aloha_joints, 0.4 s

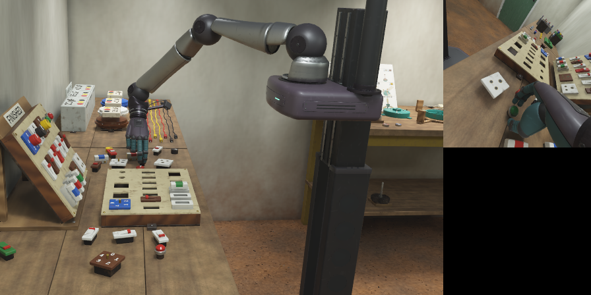R joints 44 88 12 46 16 72 -140, 514 -272 30, 0 0 -100, 0 100 0, 33, tips 15 22 124, 23 69 125, 6 71 125, -10 40 66, -21 39 60. Torso joints 848. Base. Camera 549 1355 559, -18 -94 -28, -98 17 6
[0.776, 1.536, 0.207, 0.801, 0.281, 1.260, -2.439, 0.34, 0.015, 0.022, 0.124, 0.023, 0.069, 0.125, 0.006, 0.071, 0.125, -0.010, 0.040, 0.066, -0.021, 0.039, 0.060, 0.848, 0.000, 0.000, 0.000]

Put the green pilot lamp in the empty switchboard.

[0.773, 1.547, 0.206, 0.786, 0.277, 1.269, -2.442, 0.22, 0.015, 0.027, 0.124, 0.023, 0.061, 0.125, 0.006, 0.064, 0.125, -0.010, 0.040, 0.066, -0.021, 0.039, 0.059, 0.848, 0.000, 0.000, 0.001]
